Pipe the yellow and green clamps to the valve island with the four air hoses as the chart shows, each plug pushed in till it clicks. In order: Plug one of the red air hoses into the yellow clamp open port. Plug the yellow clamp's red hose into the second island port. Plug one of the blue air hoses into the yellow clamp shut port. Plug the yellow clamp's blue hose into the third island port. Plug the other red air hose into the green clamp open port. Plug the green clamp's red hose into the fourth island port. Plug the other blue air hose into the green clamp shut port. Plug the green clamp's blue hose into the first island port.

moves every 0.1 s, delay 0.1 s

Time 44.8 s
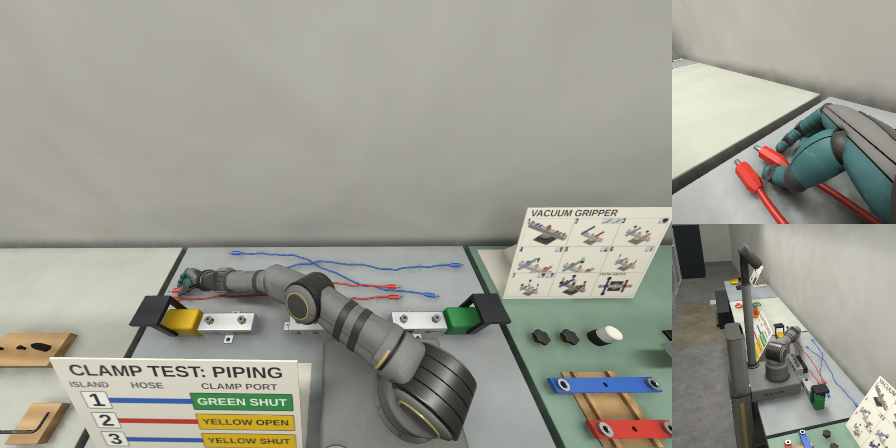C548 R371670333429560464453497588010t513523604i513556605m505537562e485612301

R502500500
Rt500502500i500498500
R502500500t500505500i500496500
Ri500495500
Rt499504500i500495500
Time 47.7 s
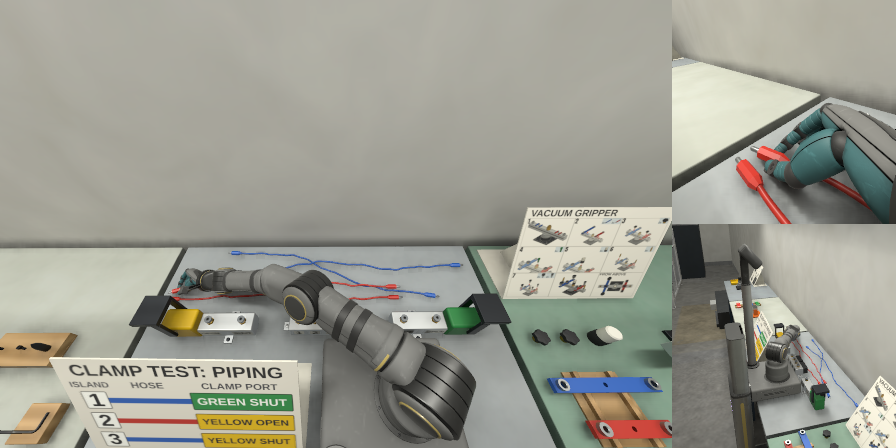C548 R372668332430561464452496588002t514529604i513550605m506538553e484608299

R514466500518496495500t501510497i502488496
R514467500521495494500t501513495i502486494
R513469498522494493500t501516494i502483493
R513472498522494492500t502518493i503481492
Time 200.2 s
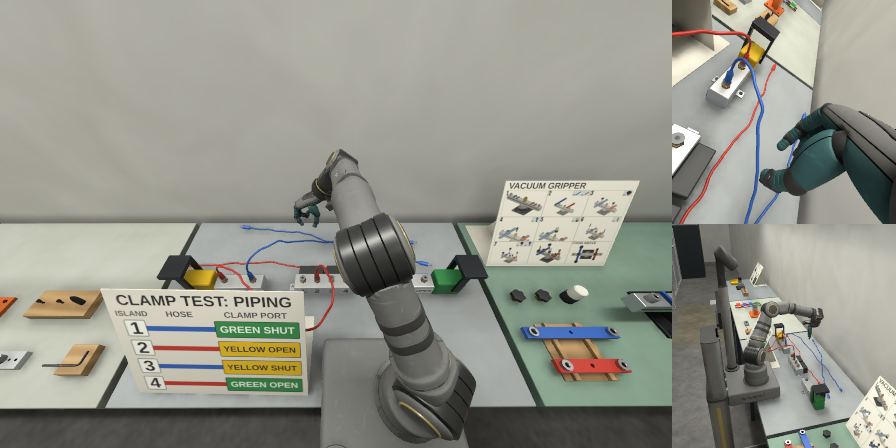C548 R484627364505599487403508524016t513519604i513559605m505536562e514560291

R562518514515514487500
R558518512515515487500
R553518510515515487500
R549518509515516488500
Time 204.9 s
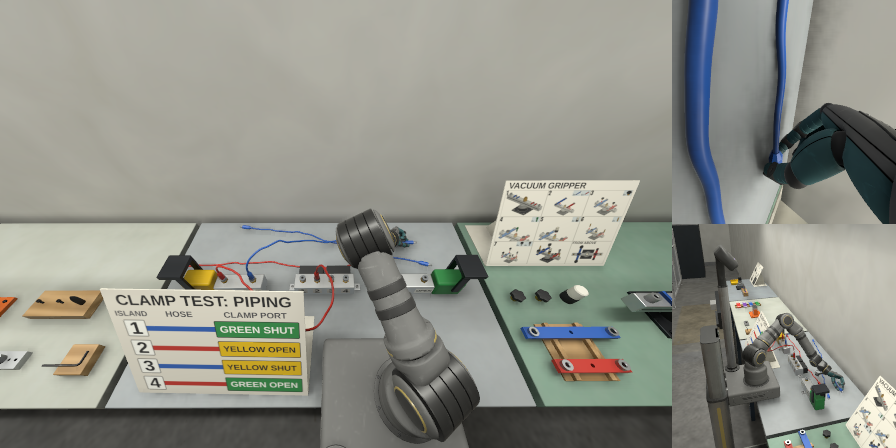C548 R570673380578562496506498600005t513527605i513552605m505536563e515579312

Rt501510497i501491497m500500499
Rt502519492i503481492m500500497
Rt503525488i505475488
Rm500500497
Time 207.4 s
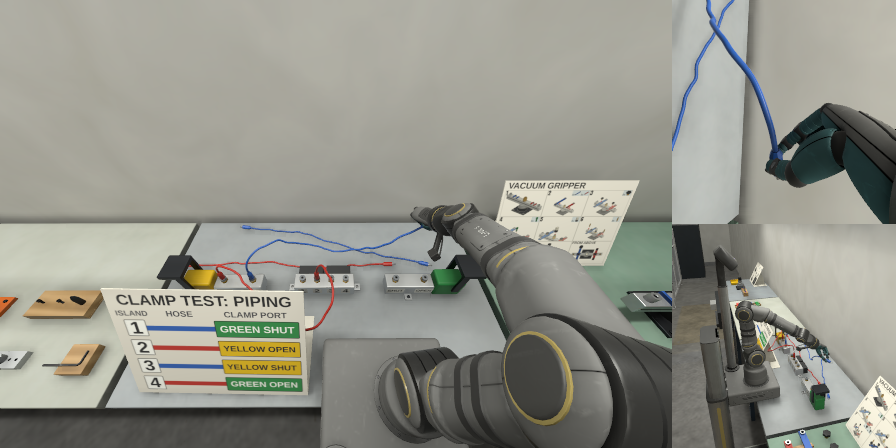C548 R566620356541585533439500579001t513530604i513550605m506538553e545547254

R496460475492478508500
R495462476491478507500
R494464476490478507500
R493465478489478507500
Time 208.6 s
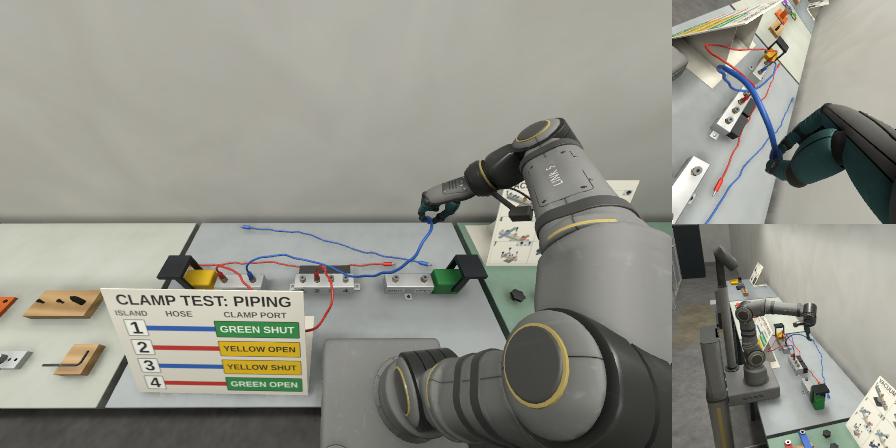C548 R552590333504600508402502521001t513530604i513550605m506538553e546547255

R461500492478488503500
R457507495477491502500
R453515498477494502500
R451523501476497502500
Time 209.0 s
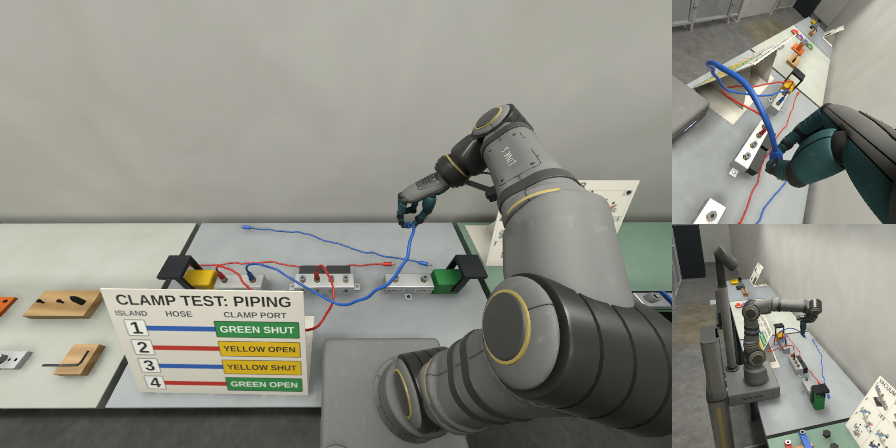C548 R539590330501599484400502508001t513530604i513550605m506538553e544546262

R449532503476499502500
R448539506476502501500
R450546508477504501500
R453551509479506501500
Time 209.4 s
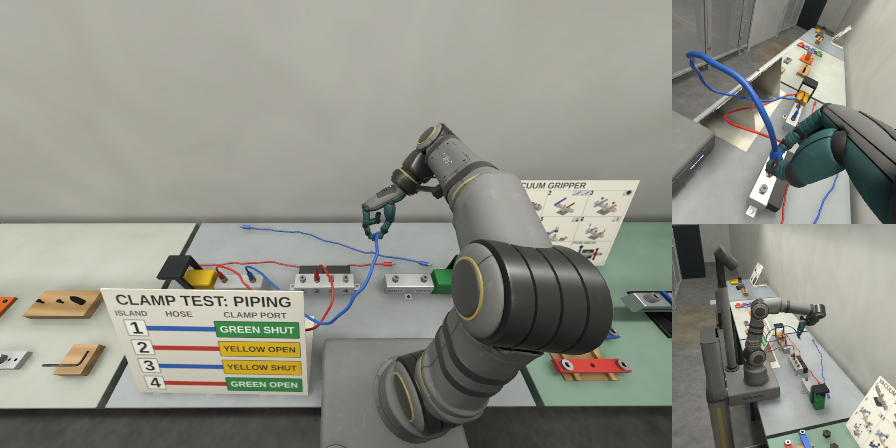C548 R522600330500591458400503506001t513530604i513550605m506538553e541547273

R457555511481507502500
R461557511483507502500
R466560512485507502500
R471560511487507502500
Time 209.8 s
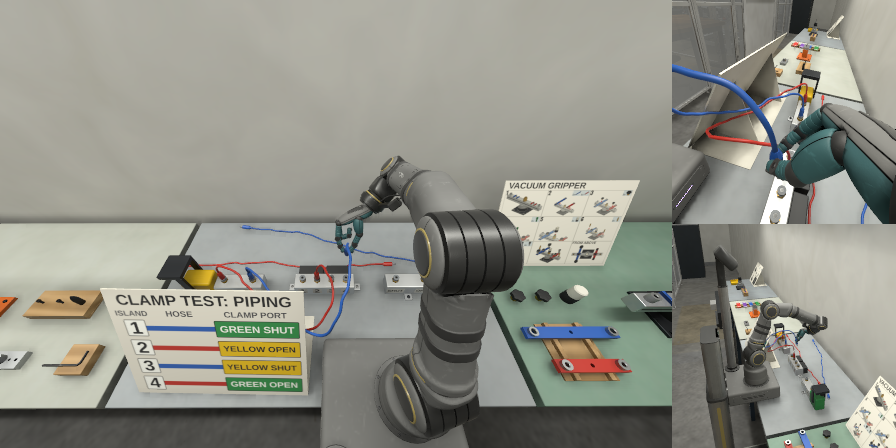C548 R507618333495579439401503512001t512530604i513550605m506538553e536551287

R477557510490506502500
R484551508492505502500
R490541506495504501500e489521525
R495530504
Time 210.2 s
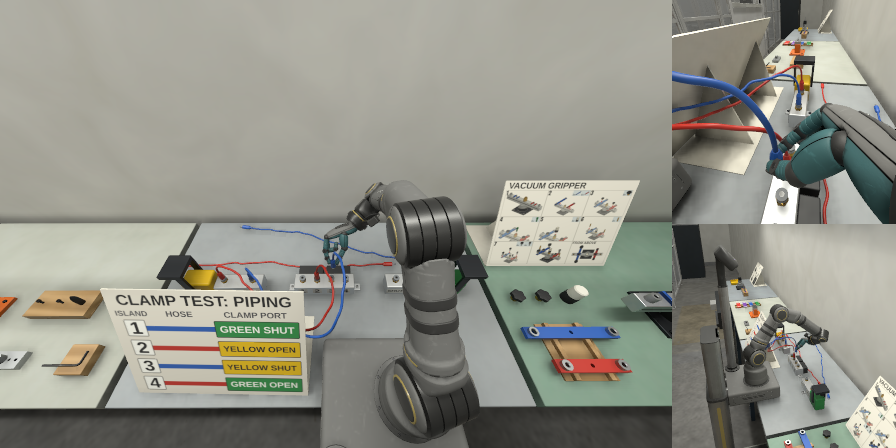C548 R500636335489570429402503518001t512530604i513550605m506538553e532559300

R498518502
R500508501500501500500
hold
hold
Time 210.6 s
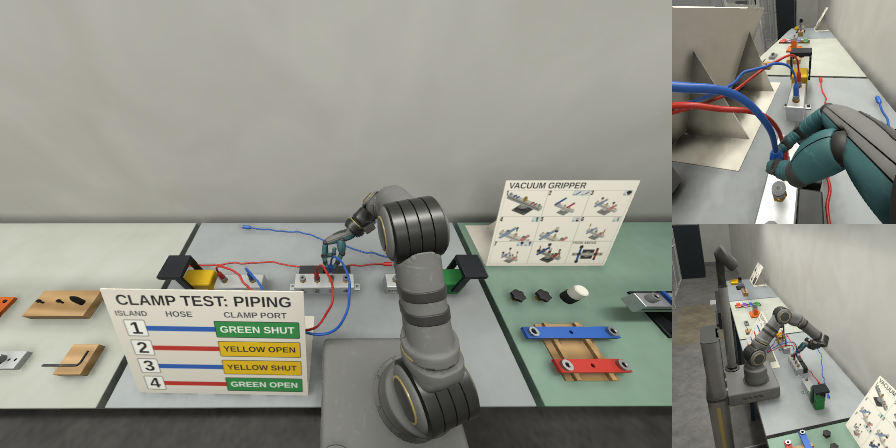C548 R498642336488569429402503520001t512530604i513550605m506538553e530563304

hold
R501504500
R501508500500500501500
R502511500
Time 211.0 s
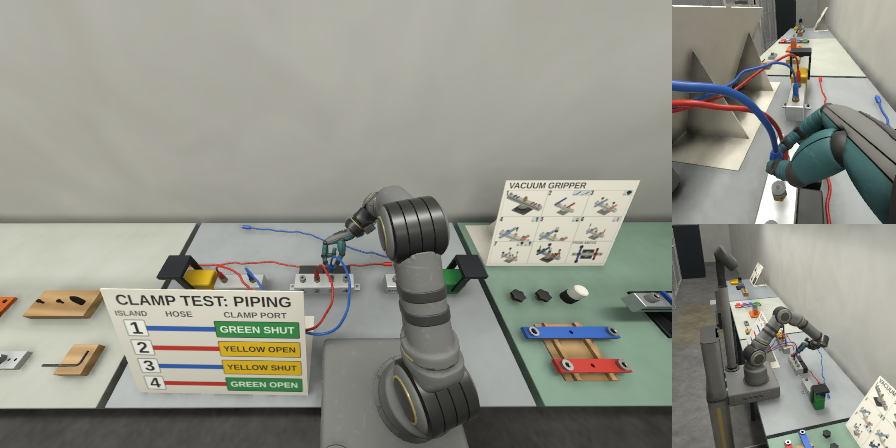C548 R499642336488569429402503520001t512530604i513550605m506538553e530563304

R502511500
R501510500
R501510500
R501508500
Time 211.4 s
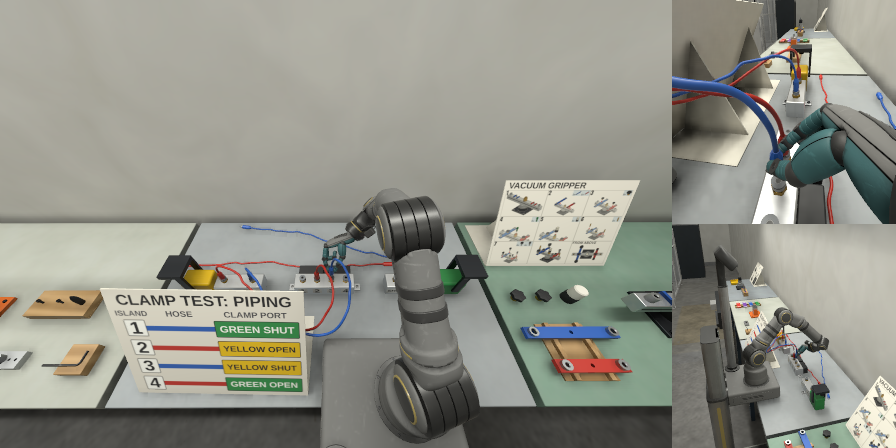C548 R499646336487569429402502520001t512530604i513550605m506538553e529565306

R501507500
R501505500
R500505500
hold
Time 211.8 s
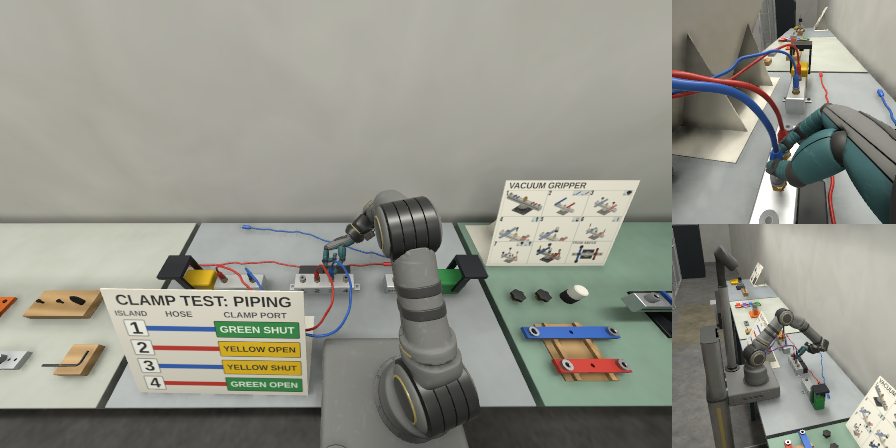C548 R499649336487569429402502520001t512530604i513550605m506538553e529566307

R501503500
hold
R501502500
hold
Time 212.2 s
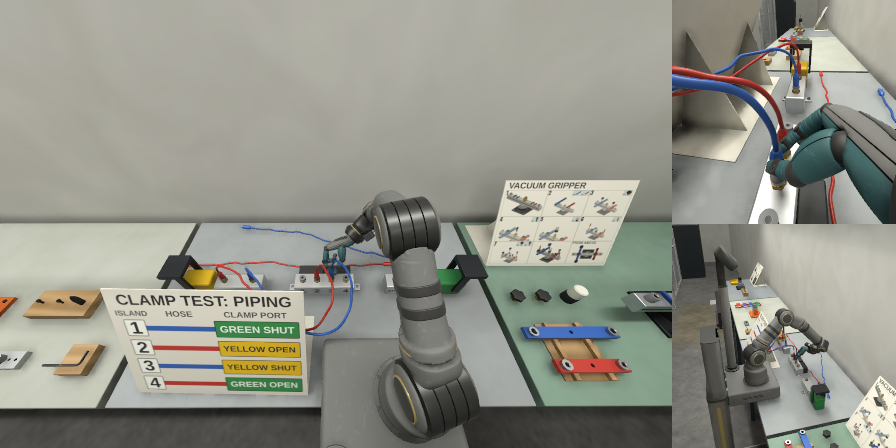C548 R499649336487569429402502520001t512530604i513550605m506538553e529567308

hold
R500502499t504525488i505473486
R500503499501500500500
R500503498505501499500
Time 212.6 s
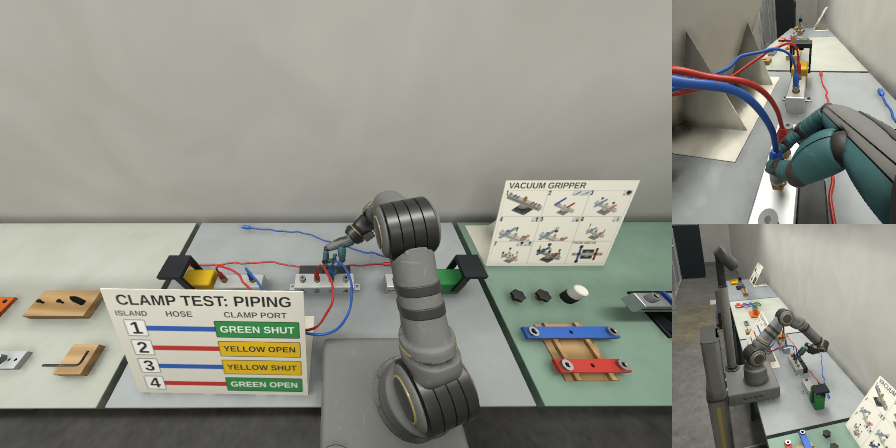C548 R499649336487569429402502520001t513530604i514550605m506538553e529567308

R501502498510502497500
R501501498516503495500
R501500498519504494500
R500499497521505494500
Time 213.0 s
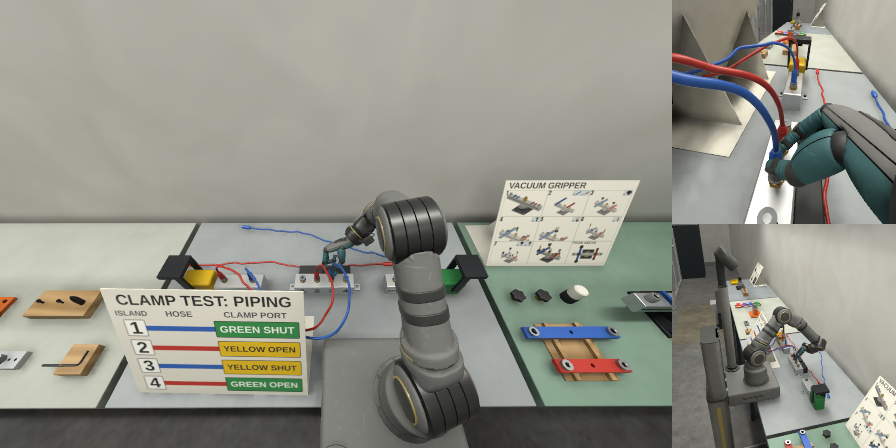C548 R499650336488577438403503523001t513530604i514550605m506538553e529564305

R501499497522505494500
R500499497522505493500
R501499497522505493500
R500500498522505493500
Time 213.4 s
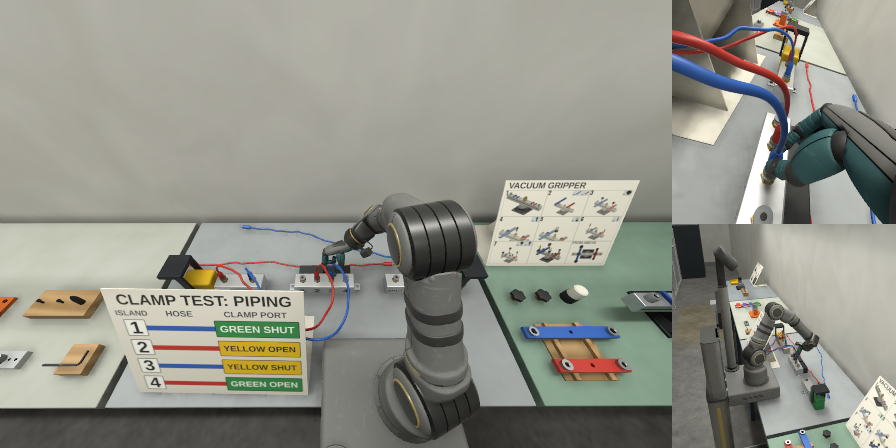C548 R498650335491591459404503529001t513530604i514550605m506538553e531556294

R500500498522505494500
R500500498520504494500
R501501498517503495500
R501501499511502496500
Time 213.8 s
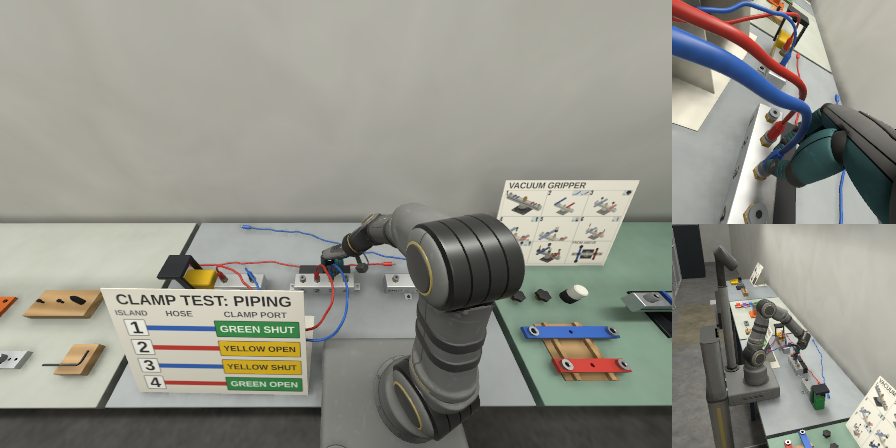C548 R498650335496598482406502535001t513530604i514550605m506538553e533550283

hold
R501501501502501499500t503527486
hold
hold
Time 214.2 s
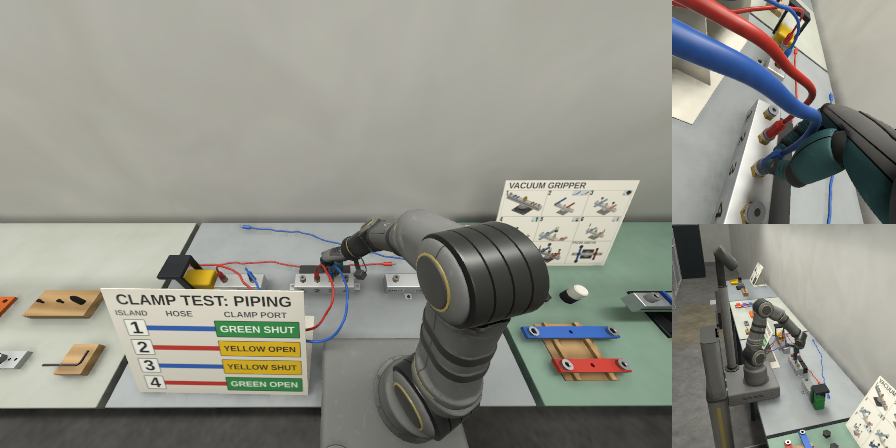C548 R498650335498599489407502536001t513530604i514550605m506538553e535549279

hold
R501501503t503529486i505472485
R502501504t503529485i505471484
R502503504
R502504503
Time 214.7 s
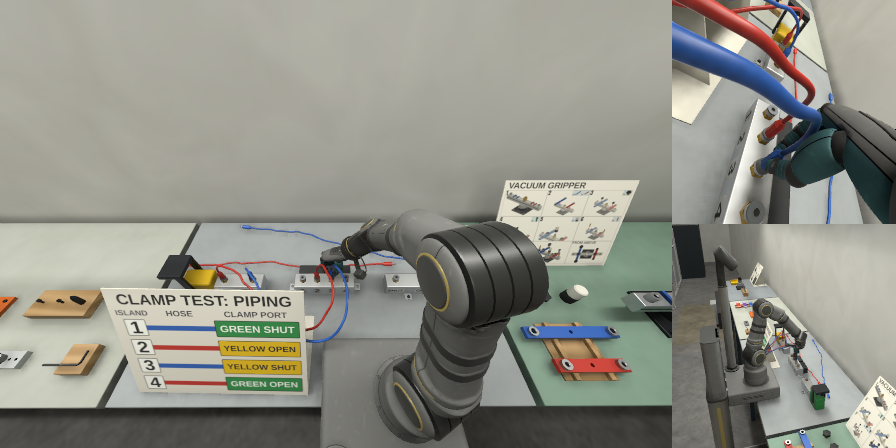C548 R499650335498599489407502536001t513530604i514550605m506538553e535549279

hold
hold
hold
hold
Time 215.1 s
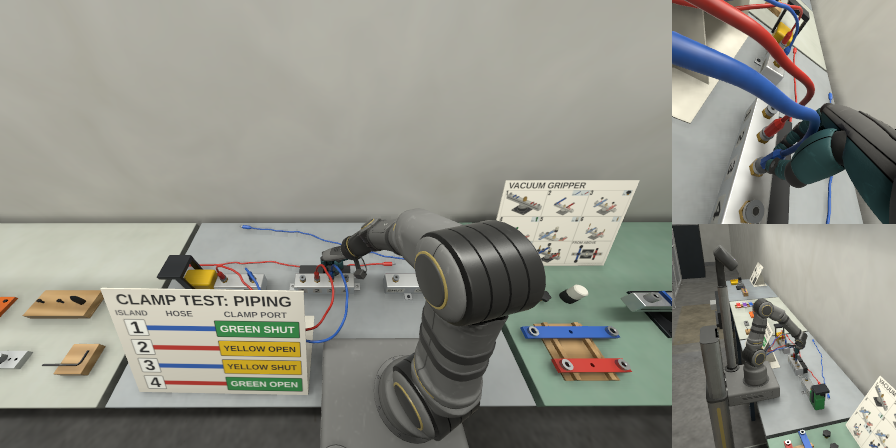C548 R499650336498599489407502537001t513530604i514550605m506538553e535549279

hold
R501505502t505534481i507467480
R501507502t505535479i507466478
R501509502
R501511501
R501512501
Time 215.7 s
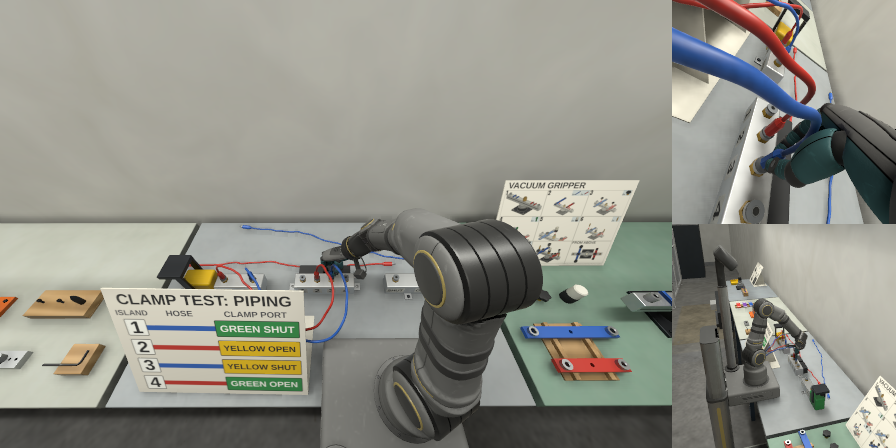C548 R499651336498599489407502536001t514531604i514550605m506538553e534549280

R501513501
hold
hold
hold
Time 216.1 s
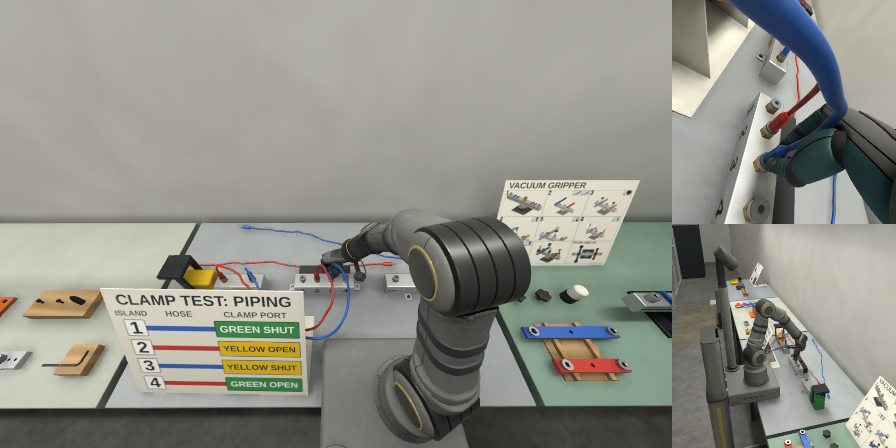C548 R499654336498599489407502537000t514531603i514548604m506538553e534550282

hold
hold
R501503500500500500500
hold
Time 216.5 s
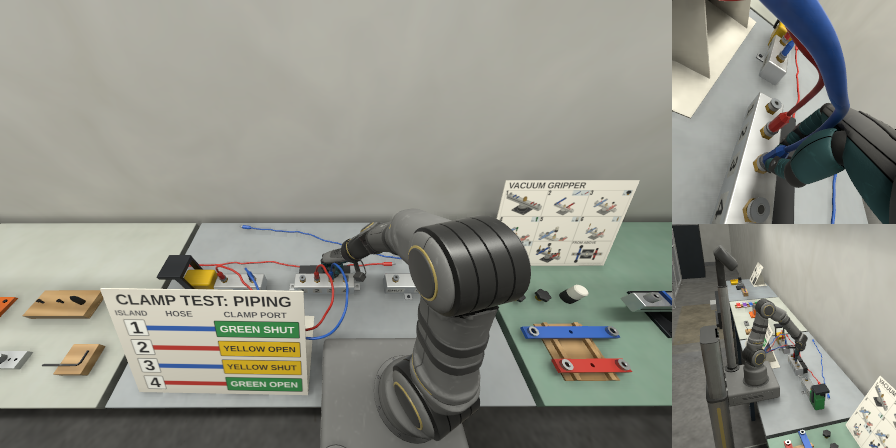C548 R499654336498599490407502537000t514531604i513549604m506538553e534550282

hold
hold
R501501501t504533481i507468481
R500500501t502527487i505474487m500500499
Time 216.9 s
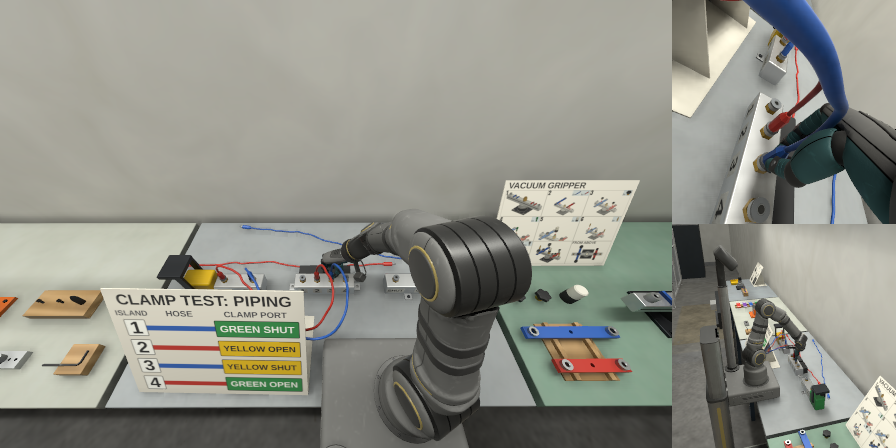C548 R499654336498599490407502537000t514531604i513550605m506538553e534550282

R500498501t501520492i504480492
R500497501t501516494i503484494
Rt500514495i502486495
Rt500513496i502488496
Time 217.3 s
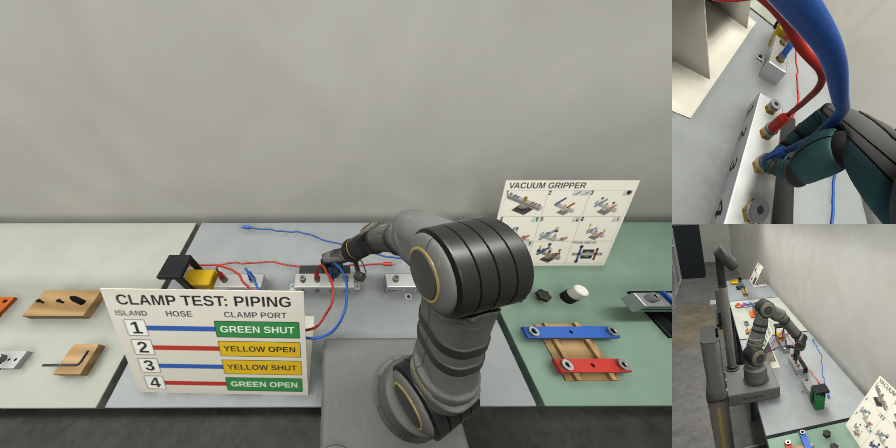C548 R499653336498599490407502537002t514529604i513550605m506538552e534549281

Rt500508497i501492497m500500502
Rt499498499i500502499m500499506
Rt499491500i500508500m500499509
Rt499491500i500509500
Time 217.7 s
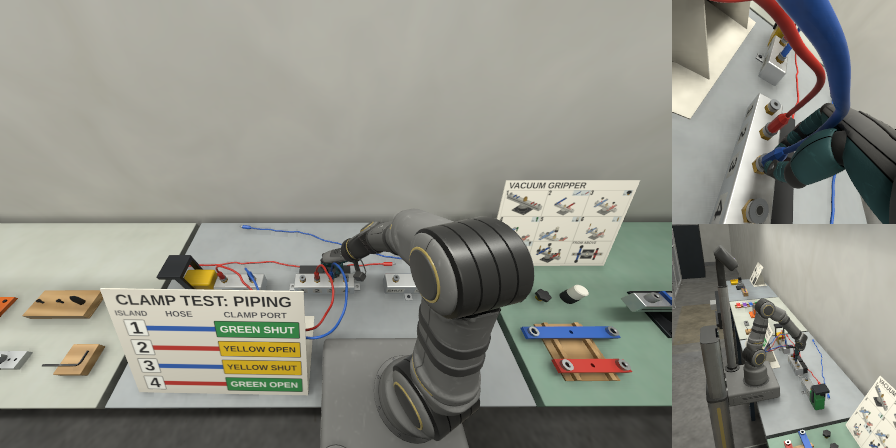C548 R499653336498599490407502537004t513527604i513552605m506537556e534549281

Rt500492500
Rt500497500i500503500m499500502
hold
R501499501i500499500
R502496503
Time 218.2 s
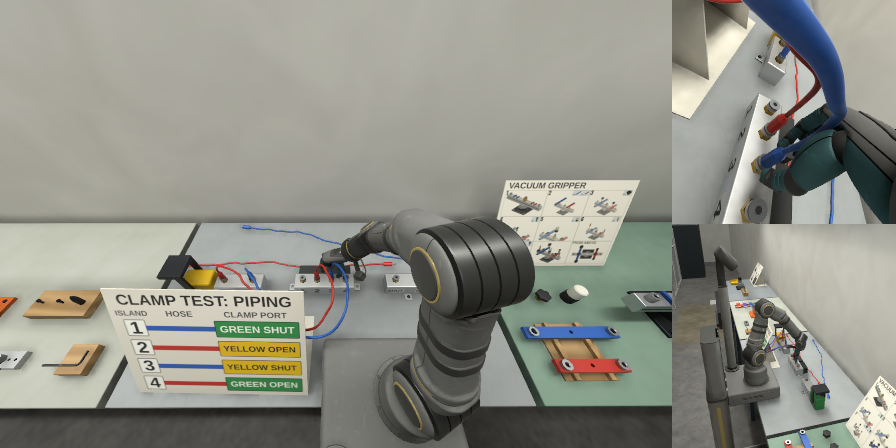C548 R499653336498599490407502537016t513519604i513560605m505536562e534549281

R503492507
R505487511
R506484513
R506482515
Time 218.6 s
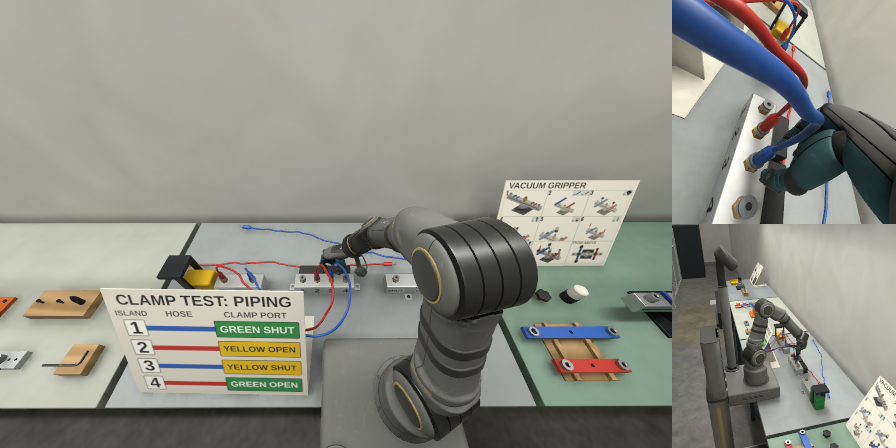C548 R499650338498599490407502537016t513519604i513559605m505536562e534549281

R506484514
R505488510
hold
hold
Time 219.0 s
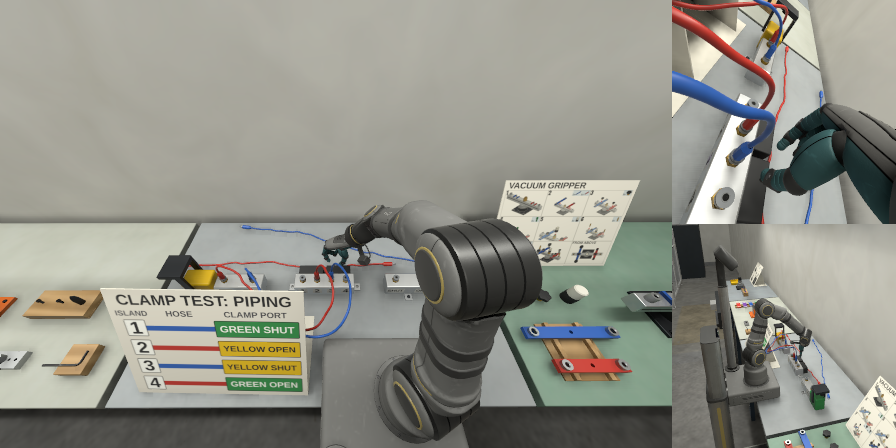C548 R501645342498599490407502537016t513519604i513559605m505536562e535549280

hold
hold
hold
hold
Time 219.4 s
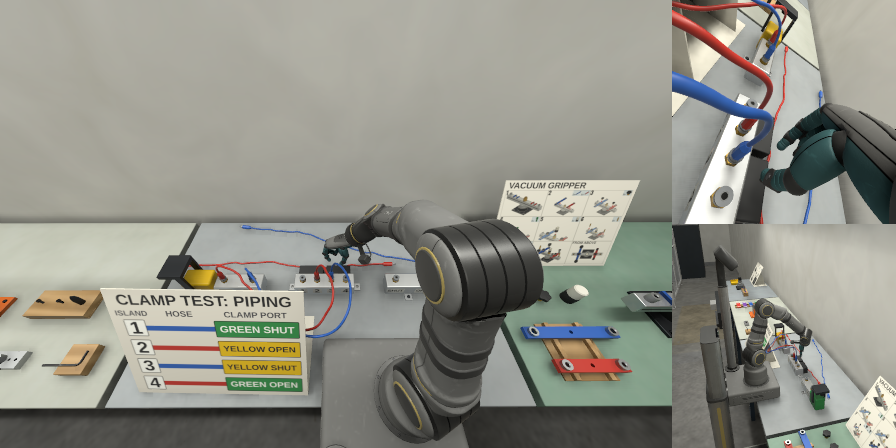C548 R501645342498599490407502537016t513519604i513559605m505536562e535549280

hold
R504494504502501499500
R507489507505503498500
R513489510509506496500
R518494510512508495500
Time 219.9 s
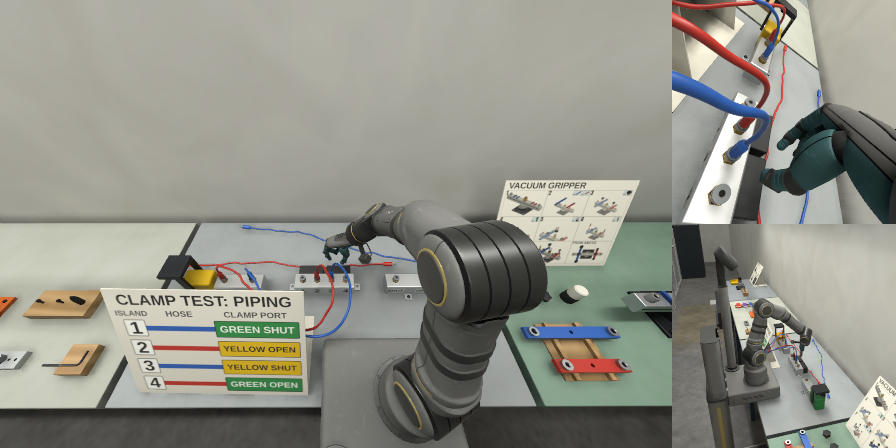C548 R502644343499600492407502538016t513519604i513559605m505536562e536549279

R523503512514512493500
R526510514515514491500
R527516517513517490500
R528519519511518489500
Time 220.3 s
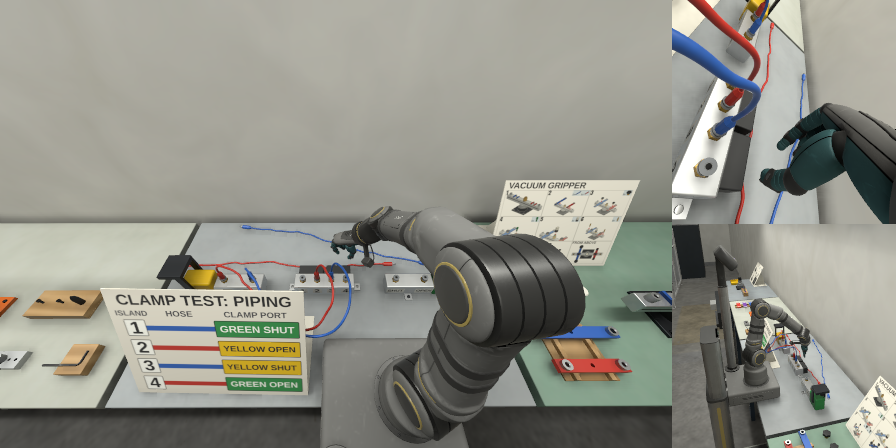C548 R509643347506600506413502549016t513519604i513559605m505536562e538547274

R528521519509519488500
R527521519508519487500
R524518516506518487500
R520514513505515489500
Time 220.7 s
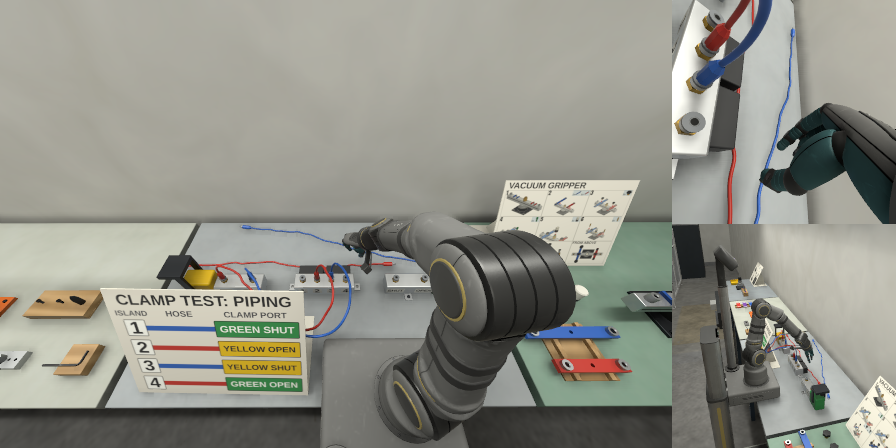C548 R518650354521597514425506566016t513519604i513559605m505536562e537548276

R518512510504514490500e502503512
R520511508505515489500e507503514
R522512507506516488500e507504515
R523511505508517487500
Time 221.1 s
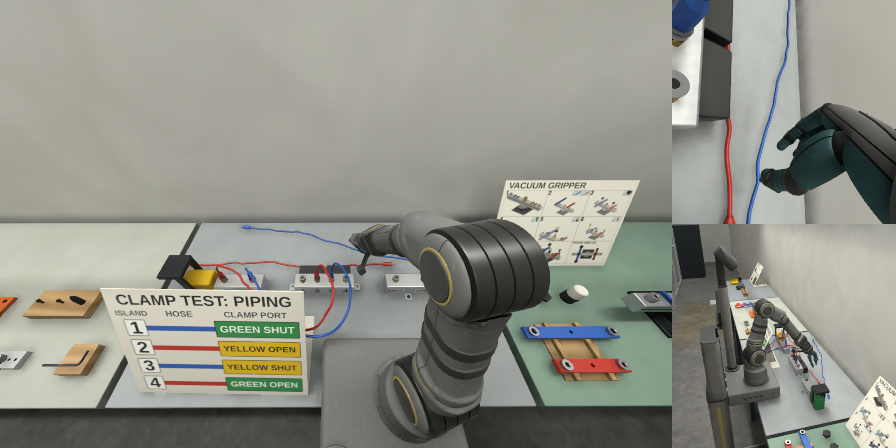C548 R526655357535592514439511579016t513519604i513559605m505536562e537549280

R523511502510517486500
R524511499511517486500
R524511496512517487500
R523512494512515489500
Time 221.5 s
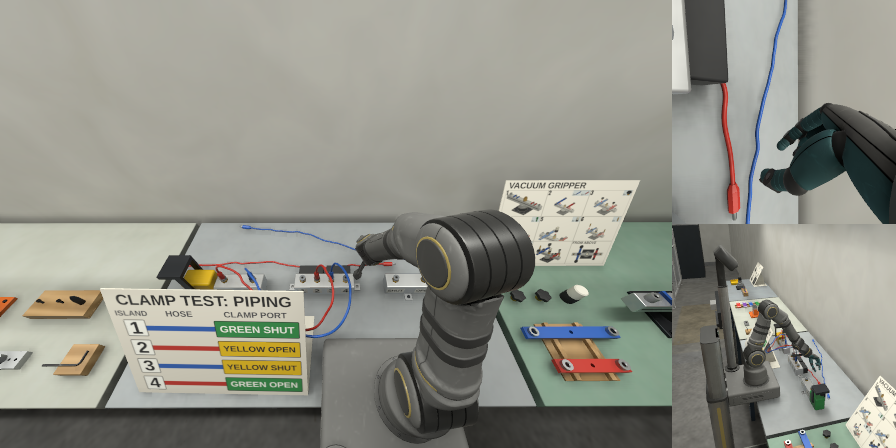C548 R534658358552584514458511590016t513519604i513559605m505536562e537551285

R521513493511513491500
R517514494509509493500
R514515496506506495500
R509512498
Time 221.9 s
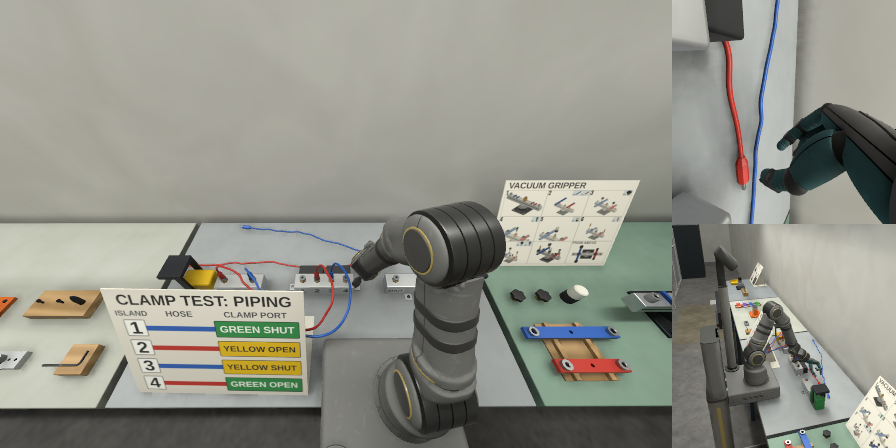C548 R542663356564575515474502597015t513519604i513559605m505536562e535555293

hold
hold
hold
hold
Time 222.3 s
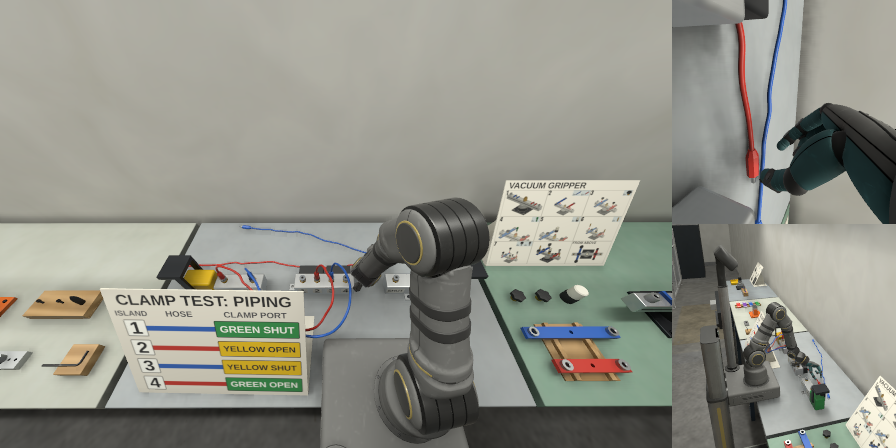C548 R543665356565574515476501597015t513519604i513559605m505536562e534556295

R503508500t500504500i500496500
R506515499t500503500i500498500
R507519500t500501500i500499500
R506517500t500501500i500499500
R504512501t500504499i500495499m500500499
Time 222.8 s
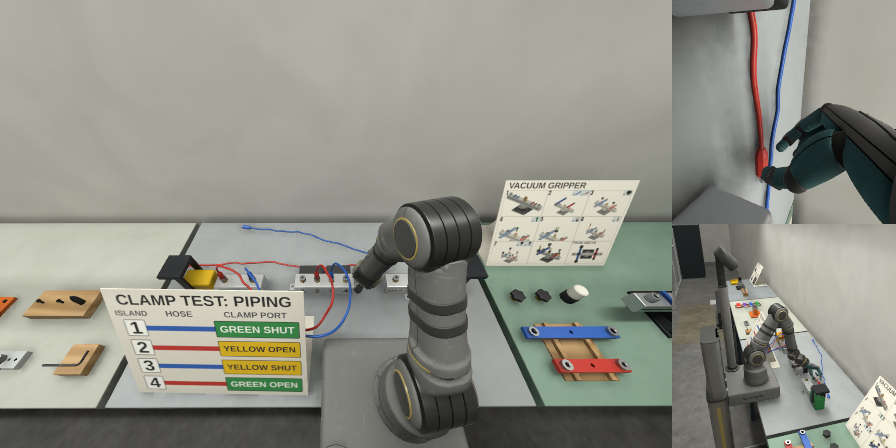C548 R545669355566574515476501597012t513522604i513557605m505536562e534558299

R503508501t500501500i499500500m500500501
Rt500504499i500497499m500500499
R502502501t500499501i500501501m500500501
Rt500502500i500498500m500501500
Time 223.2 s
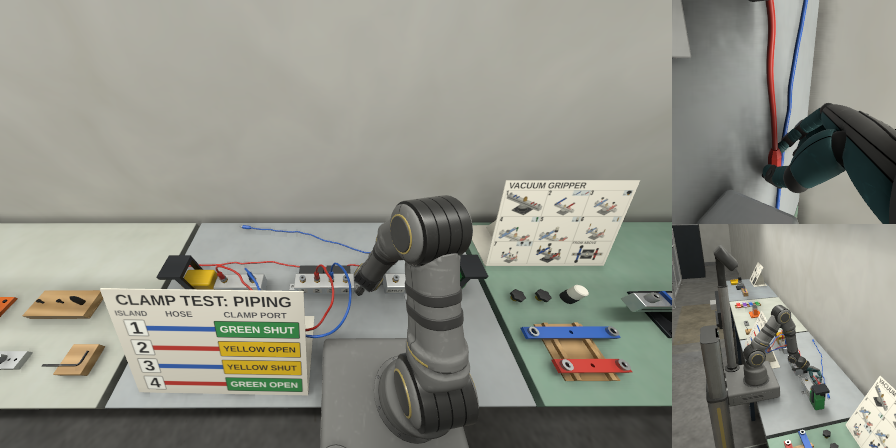C548 R545672356566574515476501597009t513524604i513555605m505536562e534560302

R501500500t500503499i500496499m500500498
Rt500499500i500501500m500500501
hold
Ri499503501
Ri499502501
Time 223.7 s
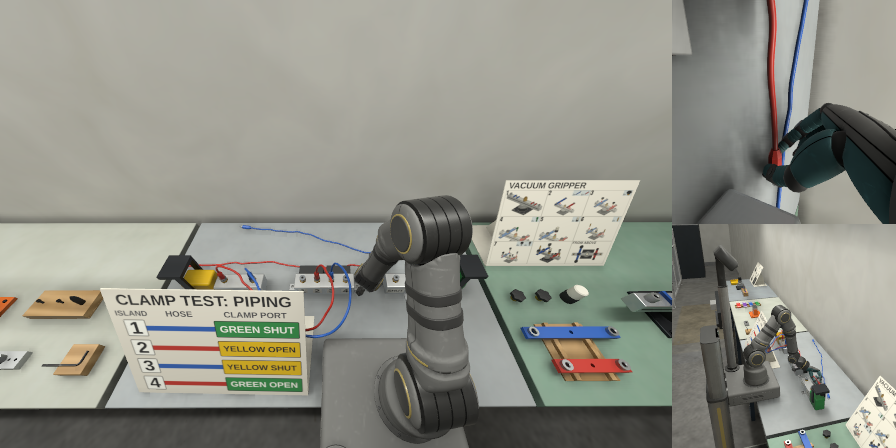C548 R546672356565574515476501597009t513524604i513555605m505536563e534561302

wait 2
R502500500t500504500i501494500
Ri501493500
Rt500504500i501493499
Rt500504500i501492499
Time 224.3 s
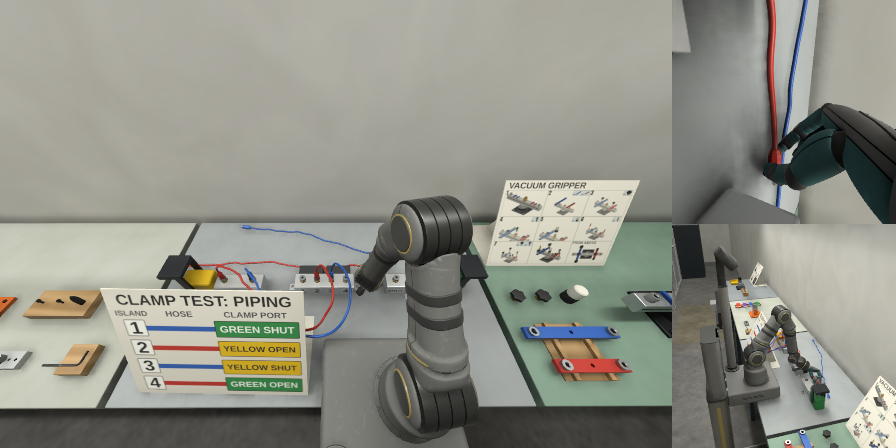C548 R546672356565574516476501597005t513527604i513552606m505536563e534560302

Rt500503499i501493498
Rt501513495i502484494m500500498
Rt503523490i505476488m500500497
Rt502519493i503482492
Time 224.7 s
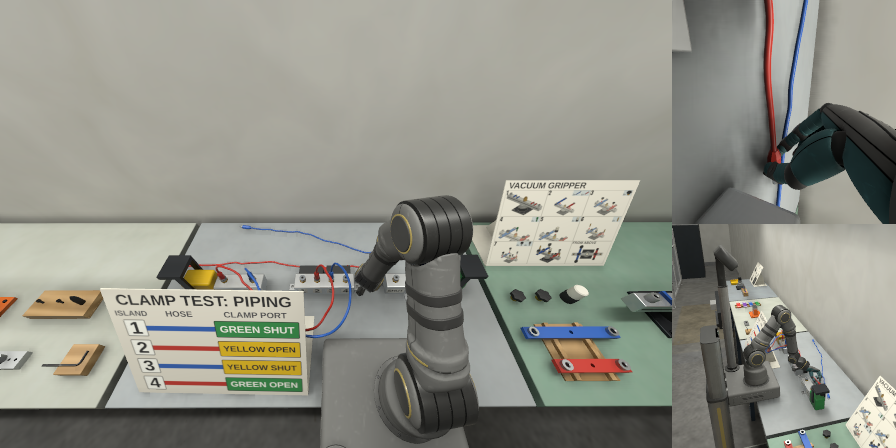C548 R546672356565574515476501597003t513527604i513549605m505536562e534560302

Rt501511496i502489496m500500497
Rt501513496i500488496
Rt504515495i498486494m500500497
Rt505518493i501483492
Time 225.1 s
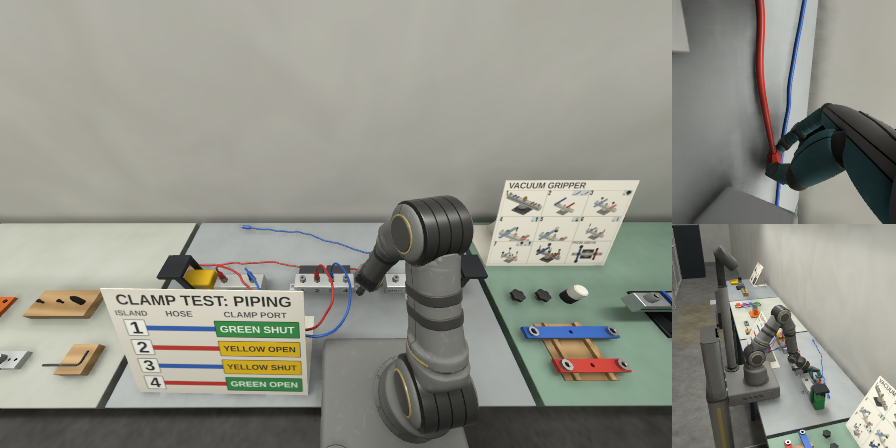C548 R546672356566574516476501597002t511527604i514548605m505536558e534560302

R501501501t505521492i502481491m500500497
Rt505523490i501479489
Rt506525489i501477488m500500498
Rm500500498
